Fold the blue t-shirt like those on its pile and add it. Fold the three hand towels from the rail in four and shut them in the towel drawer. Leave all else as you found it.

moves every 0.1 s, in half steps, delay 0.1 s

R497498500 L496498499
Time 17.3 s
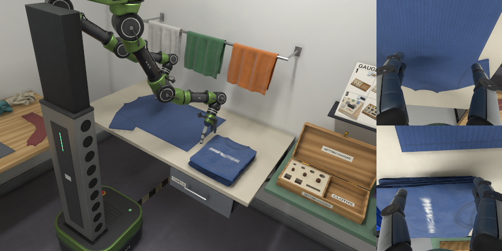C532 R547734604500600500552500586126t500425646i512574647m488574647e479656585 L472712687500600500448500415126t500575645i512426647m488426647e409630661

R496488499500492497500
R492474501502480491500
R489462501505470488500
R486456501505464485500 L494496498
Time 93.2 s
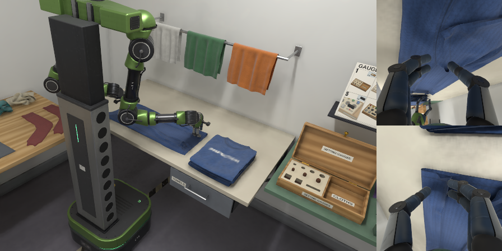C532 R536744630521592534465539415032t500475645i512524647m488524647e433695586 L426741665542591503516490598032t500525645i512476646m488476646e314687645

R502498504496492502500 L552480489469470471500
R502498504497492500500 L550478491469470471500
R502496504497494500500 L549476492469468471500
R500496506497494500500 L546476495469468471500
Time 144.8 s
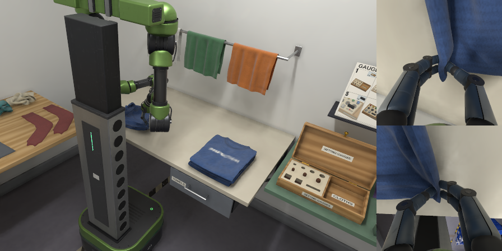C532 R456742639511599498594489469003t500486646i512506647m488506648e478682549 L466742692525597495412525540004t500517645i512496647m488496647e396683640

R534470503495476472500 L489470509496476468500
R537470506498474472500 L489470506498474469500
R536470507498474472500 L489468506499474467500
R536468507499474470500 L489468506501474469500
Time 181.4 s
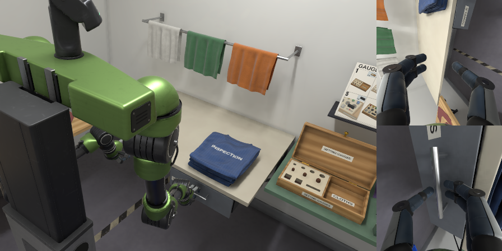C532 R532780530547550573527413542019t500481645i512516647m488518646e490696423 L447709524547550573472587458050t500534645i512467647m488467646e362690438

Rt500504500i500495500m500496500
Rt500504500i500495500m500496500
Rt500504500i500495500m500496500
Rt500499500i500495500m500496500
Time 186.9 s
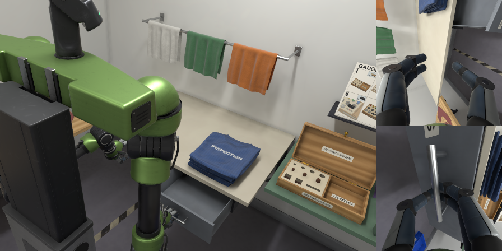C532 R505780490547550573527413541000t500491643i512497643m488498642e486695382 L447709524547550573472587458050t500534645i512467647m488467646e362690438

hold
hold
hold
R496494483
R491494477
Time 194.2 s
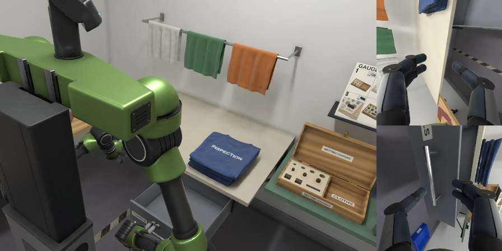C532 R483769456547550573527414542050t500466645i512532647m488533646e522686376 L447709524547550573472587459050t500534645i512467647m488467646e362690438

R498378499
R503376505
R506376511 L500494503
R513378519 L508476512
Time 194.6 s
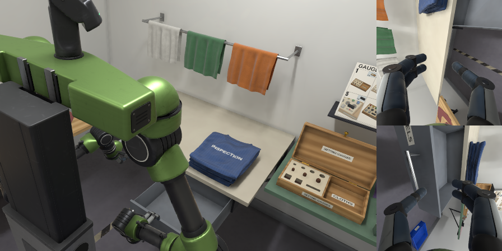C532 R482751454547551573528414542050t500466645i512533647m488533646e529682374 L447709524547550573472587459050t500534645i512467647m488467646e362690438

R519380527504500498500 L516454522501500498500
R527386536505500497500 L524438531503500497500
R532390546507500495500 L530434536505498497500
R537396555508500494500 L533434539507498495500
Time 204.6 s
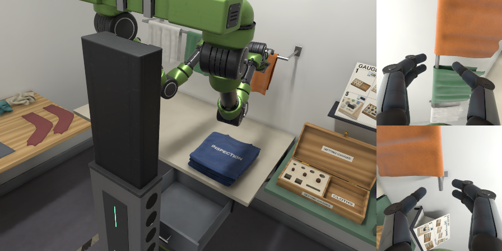C532 R615615621554513583507401511050t500466645i512533647m488533646e554637508 L565615653554513583492599489050t500534645i512467647m488467646e481636556

R516478540476500516500 L524480537476500516500
R513482537476500516500 L522480532476500516500
R513484537476500516500 L521484531476500516500
R513486537476500516500 L521486531474500515500
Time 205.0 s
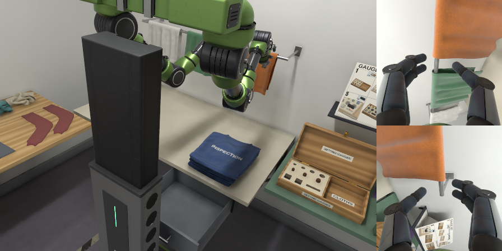C532 R618613628552529580516404524050t500466645i512533647m488533646e560627519 L569613659552529581484596476050t500534645i512467647m488467646e489625565

R514488539476500516500 L522488532474500515500
R514490539476500516500 L522490532476500516500
R514492536476500516500 L522492532476500516500
R514496533478498513500 L521496528480500514500
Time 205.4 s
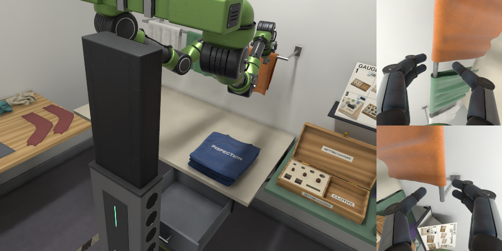C532 R620612634549544575524410536050t500466645i512533647m488533646e564614527 L573612665549544576476590464050t500534645i512467647m488467646e495612572

R511500528484498510500 L516500524484500510500
R507502517489500506500 L508500515489500506500
R502500507
R500498500
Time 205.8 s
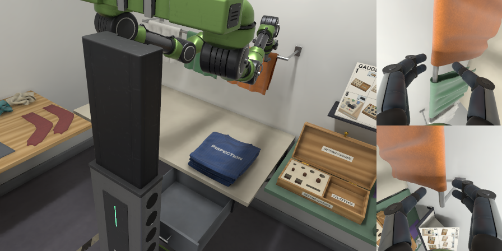C532 R622613639546553571529415544050t500466645i512533647m488533646e567601533 L576613669546553572471585456050t500534645i512467647m488467646e499600578

hold
hold
hold
hold
hold
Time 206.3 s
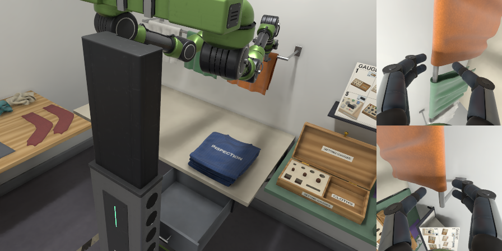C532 R622613639546553571529415545050t500466645i512533647m488533646e567600534 L576613669546553571471585455050t500534645i512467647m488467646e499598578

hold
R497498495 L497496495
hold
hold
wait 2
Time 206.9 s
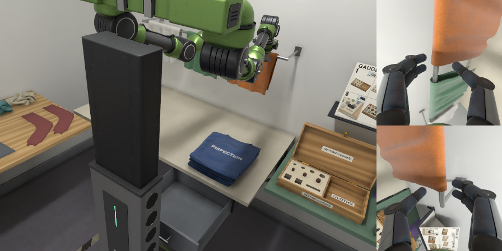C532 R622613639546553571529415545050t500466645i512533647m488533646e567600534 L576612669546553571471585455050t500534645i512467647m488467646e499599578

R503502505 L503504508
R508506512 L510510519
R513508519 L515512526
R513512522 L518514528
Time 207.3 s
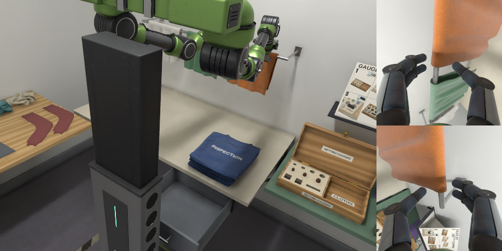C532 R623613640546553571529415545050t500466645i512533647m488533646e567599534 L577613671546553571471585456050t500534645i512467647m488467646e499597579

R511510520 L516514524
R510512516 L513512519
R510510513 L510510516
R510510513 L508510515
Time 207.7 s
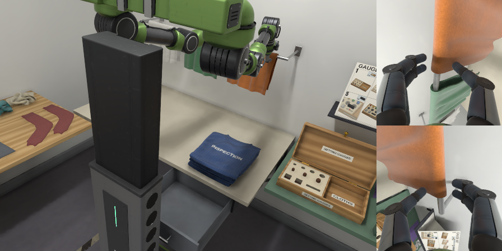C532 R625616644546553571529416545050t500466645i512533647m488533646e569594536 L580616675546553571471585455050t500534645i512467647m488467646e501590581

R510510513 L507510514
R508510512 L506510511
R505508507
hold
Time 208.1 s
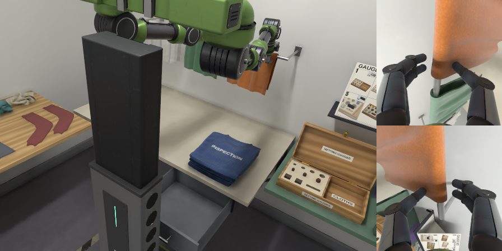C532 R627618647546553571529415545050t500466645i512533647m488533646e570588537 L582618678546553571471585456050t500534645i512467647m488467646e502581583

L494500495
hold
hold
hold
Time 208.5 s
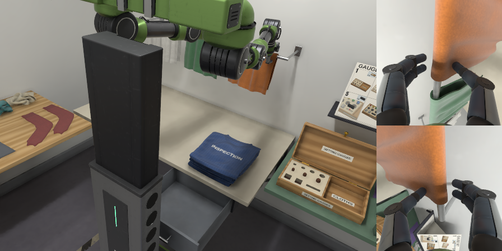C532 R628618648546553571529415545050t500466645i512533647m488533646e570587538 L583618679546553571471585455050t500534645i512467647m488467646e502577583

hold
hold
hold
R495496493
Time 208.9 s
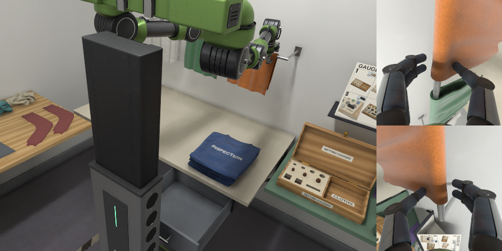C532 R628618648546553571529415545050t500466645i512533647m488533646e570586538 L583618679546553571471585455050t500534645i512467647m488467646e502577583

hold
hold
hold
hold
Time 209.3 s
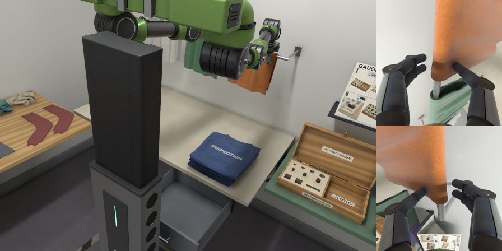C532 R628618647546553571529415545050t500466645i512533647m488533646e570587538 L583618679546553571471585455050t500534645i512467647m488467646e502576583

Rt500502500i500497500m500498500 Lt500498500i500503500m500502500
Rt500505500i500495500m500496500 Lt500495500i500505500m500505500
Ri500495500 Li500505500
Rt500505500i500495500m500496500 Lt500495500i500505500m500505500
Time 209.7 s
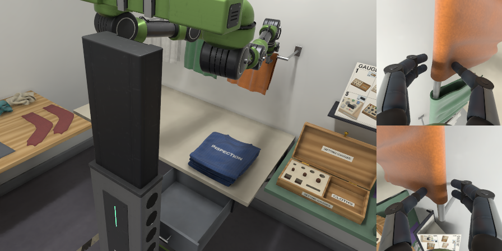C532 R628618647546553571529415545045t500468645i512530647m488531646e570587538 L583618679546553571471585455045t500532645i512470647m488470646e502576583

Rt500505500i500495500m500496500 Lt500495500i500505500m500505500
Rt500505500i500495500m500496500 Lt500495500i500505500m500505500
Rt500505500i500495500m500496500 Lt500495500i500505500m500505500
Rt500505500i500495500m500496500 Lt500495500i500505500m500505500
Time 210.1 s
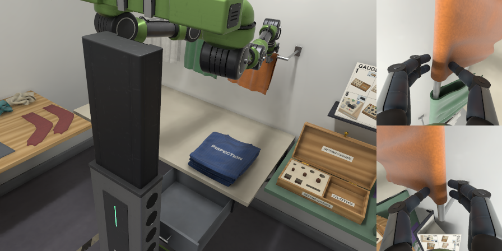C532 R628618647546553571529415545034t500474645i512524647m488526646e570587538 L583618679546553571471585455033t500526645i512476647m488475646e502576583

Rt500505500i500495500m500496500 Lt500495500i500505500m500505500
Rt500505500i500495500m500496500 Lt500495500i500505500m500505500
Rt500505500i500495500m500496500 Lt500495500i500505500m500505500
Rt500505500i500495500m500496501 Lt500495500i500506500m500505500
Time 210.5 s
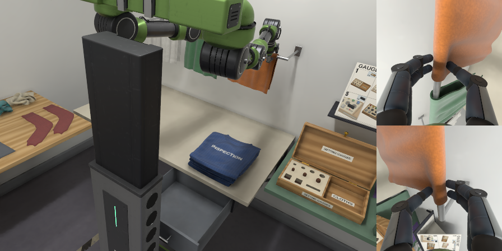C532 R628618647546553571529415545025t500479646i512519647m488522646e570587538 L583618679546553571471585455024t500522646i512480647m488480647e502576583

Rt500506500i500494500m500496501 Lt500494500i500506500m500506500
Rt500502499i500493499m500495500 Lt500499499i500507499
R497498495i500492499m500494500 Li500503499m500507499
Ri500497499m500493500 Lm500508499
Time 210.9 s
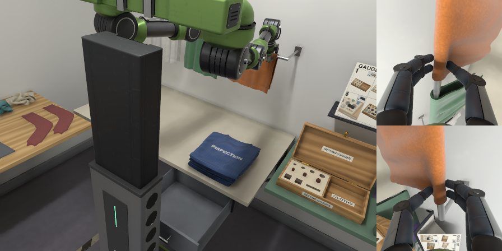C532 R627618647546553571529415545023t500479647i512518648m488519647e570587538 L583618679546553571471585456023t500522647i512482648m488481648e502576583

Rm500493499 Lt500497499i500504498m500504498
Rt500502500m500492499 Lt500493499i500507498m500506498
Rt500505499i500493498m500495498 Lt500490497i500509497m500508497
Rt500508497i500491497m500492497 Lt500489496i500511496m500510496
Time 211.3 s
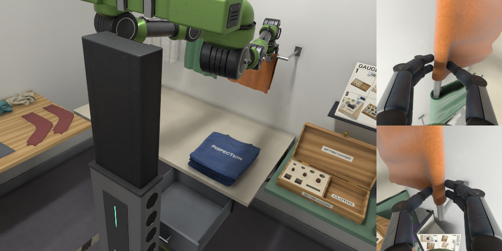C532 R627617647546553571529415545023t500478646i512518648m488517648e570587538 L583618679546553571471585456023t500521646i512482647m488482648e502576583

Rt500511496i500489496m500490496
Li500510497
Li500510497m500510497
hold
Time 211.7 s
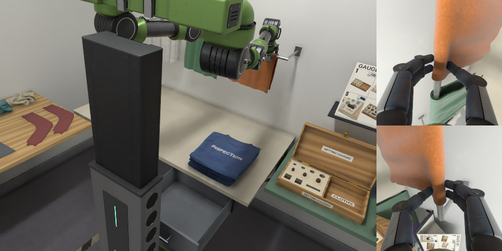C532 R627618647546553571529415545020t500480645i512517647m488517648e570587538 L583618679546553571471585456022t500521645i512482647m488482647e502576583

hold
hold
hold
hold
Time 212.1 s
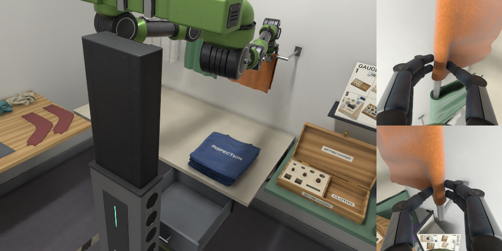C532 R627617647546553571529415545020t500480645i512517647m488517647e570587538 L583618679546553571471585456022t500521645i512482647m488482647e502576583

hold
hold
hold
hold
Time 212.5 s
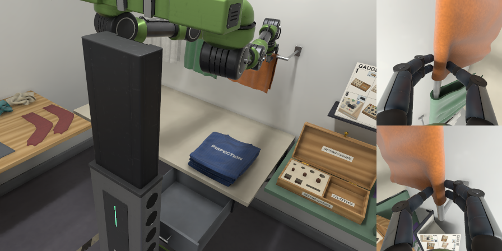C532 R627617647546553571529415545020t500480645i512517647m488517647e570587538 L583618679546553571471585456022t500521645i512482647m488481647e502576583

hold
hold
hold
hold
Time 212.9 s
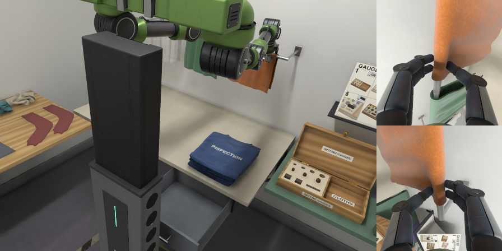C532 R627617647546553571529415545020t500480645i512517647m488517647e570587538 L583618679546553571471585456022t500521645i512482647m488481647e502576583

Ri500490497
hold
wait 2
L492498491
R497500492 L492496488
